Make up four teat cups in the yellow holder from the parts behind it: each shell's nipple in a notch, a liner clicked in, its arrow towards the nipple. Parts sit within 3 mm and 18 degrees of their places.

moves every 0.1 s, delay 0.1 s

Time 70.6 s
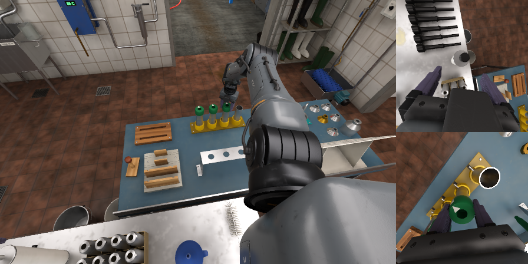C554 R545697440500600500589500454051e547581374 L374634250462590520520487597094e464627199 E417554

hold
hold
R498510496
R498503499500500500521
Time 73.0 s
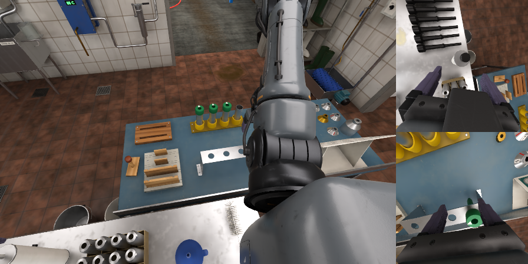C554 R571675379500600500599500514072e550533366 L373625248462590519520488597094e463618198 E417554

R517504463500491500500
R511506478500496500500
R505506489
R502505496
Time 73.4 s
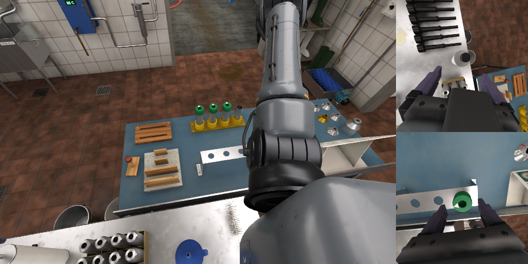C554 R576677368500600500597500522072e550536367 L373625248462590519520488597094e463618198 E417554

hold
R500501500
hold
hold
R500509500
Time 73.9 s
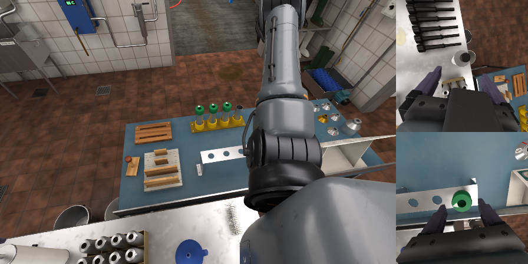C554 R576677368500600500598500522072e550537367 L373625248462590519520488597094e463618198 E417554

R500518500
R499522500
R499521500500500500464
R500516500
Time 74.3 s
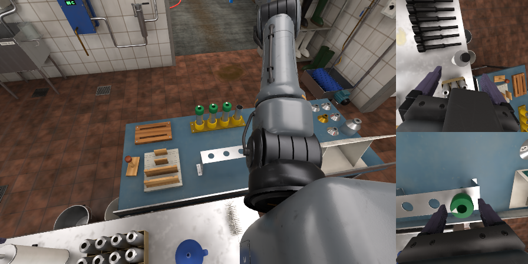C554 R576686368500600500598500522072e551545370 L373625248462590519520488597094e463618198 E417554

R501509500
R500504500
hold
hold
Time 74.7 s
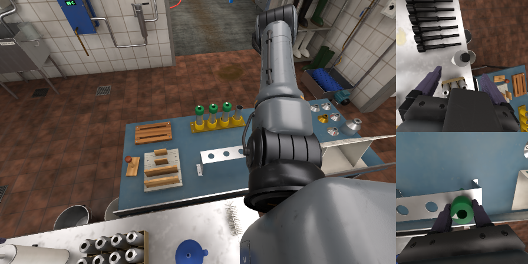C554 R576688368500600500597500522041e551547370 L373625248462590519520488597094e463618198 E417554

hold
R501501500500500500500
hold
R501501500500500500497
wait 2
R500491499
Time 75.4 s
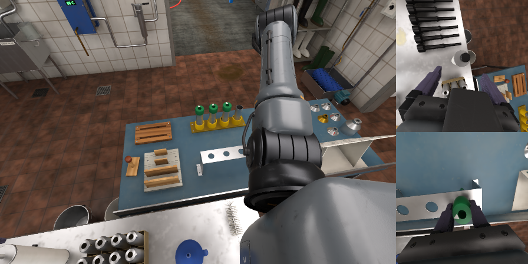C554 R576688368499600500597501523039e551548370 L373625248462590519520488597094e463618198 E417554

R501478500500501499500
R501460501500506500500
R500447501500512500500e498448481
R500441500500519500500
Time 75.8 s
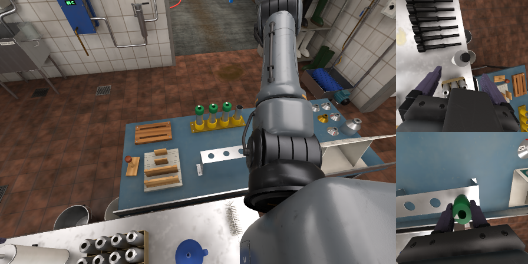C554 R576676368500600500599500516038e550532365 L373625248462590519520488597094e463618198 E417554

R500442501500525500500
R498451509499529500500
R497464520499531500500
R495480538500532500500
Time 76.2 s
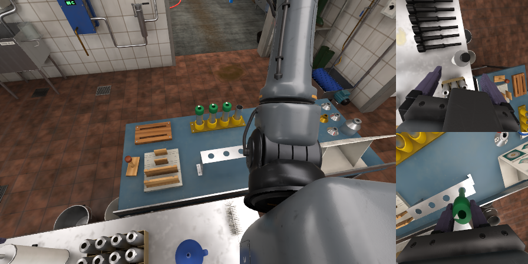C554 R576652370500600500597500477038e548512354 L373625248462590519520488597094e463618198 E417554

R493492553500533500500
R491498560500535500500
R490499561500535500500
R490500561500534500500
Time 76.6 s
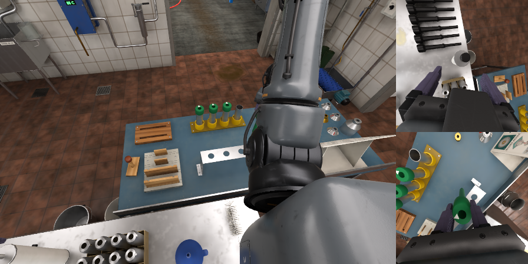C554 R573649393500600499574500432038e552516356 L373625248462590519520488597094e463618198 E417554

R491500562500534500500
R491501561501532500500
R491501561501530499500
R491501558501527499500
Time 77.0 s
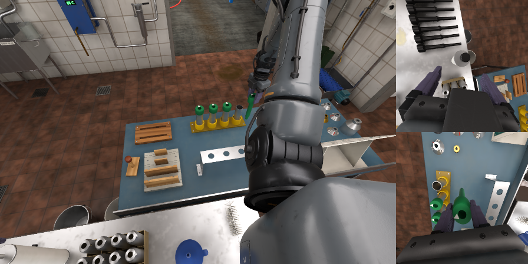C554 R569649420499600499532499405038e556528363 L373625248462590519520488597094e463618198 E417554

R492502553501523500500
R495505538501515500500
R497507523501507500500
R499507511
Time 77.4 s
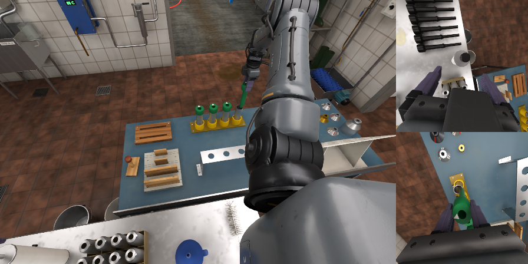C554 R566650440500600499503499400038e555543368 L373625248462590519520488597094e463618198 E417554

R500504504
R501502502
hold
hold
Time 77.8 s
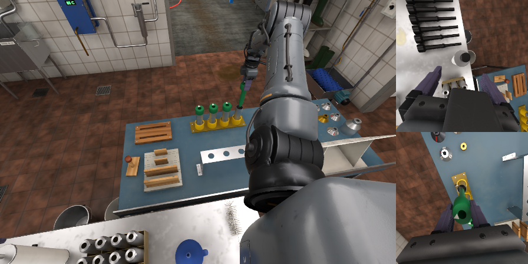C554 R566652442499600500503500400038e555545369 L373625248462590519520488597094e463618198 E417554

hold
R499511500500502500500
R499523501500504500500
R499539500500504500500
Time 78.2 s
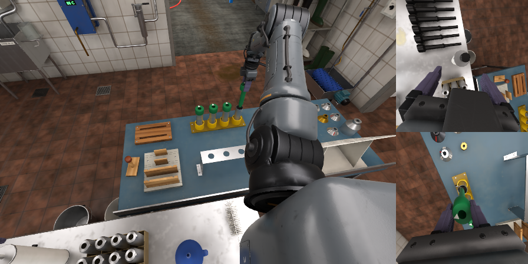C554 R566657442499600500500500400038e555549370 L373625248462590519520488597094e463618198 E417554

R501547500500504500500
R500545499500504500500
R500537500
R500532502501502499500
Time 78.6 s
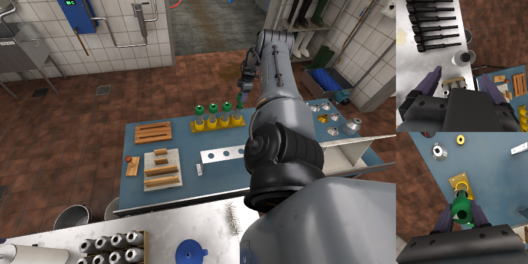C554 R566676442499600500495500400044e553565372 L373625248462590519520488597094e463618198 E417554

R498525504e487536500
R497516502e491533499
R501512498e499527497
R502511497500500501500e504520496
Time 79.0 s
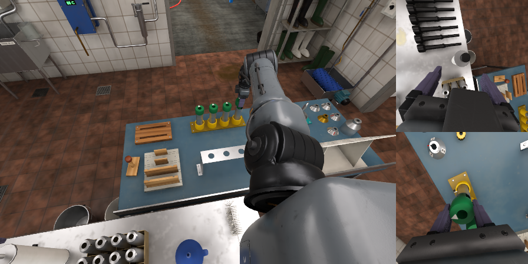C554 R565684443501600500494500400050e550579371 L373625248462590519520488597094e463618198 E417554

R502511498e506517496
R501511499e505515496
R500512498e504513497
R499513497e501510497
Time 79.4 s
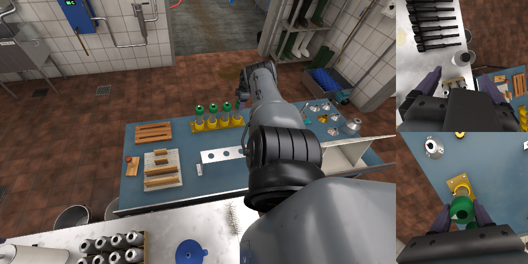C554 R565688442499600500494500400051e552585370 L373625249462590519520488597094e463618198 E417554

R499518494e500511497
R499518493500501500500e500511497
R499518493e499511497
Re499510498
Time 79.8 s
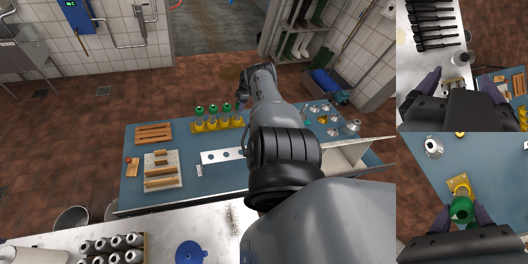C554 R566697443499600500494500400052e553594371 L374634250462590519520487597094e464627199 E417554

hold
R499517494
R499510497
R500503499500501499520
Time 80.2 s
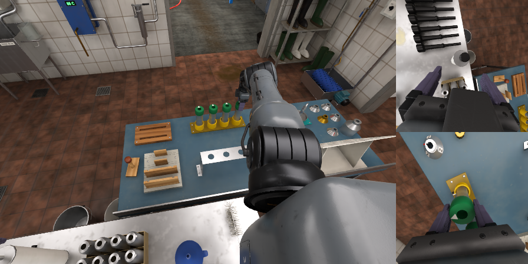C554 R565689442499600500494499400052e552585370 L373625248462590519520488597094e463618198 E417554

R500501500
R501500501
hold
R500500500
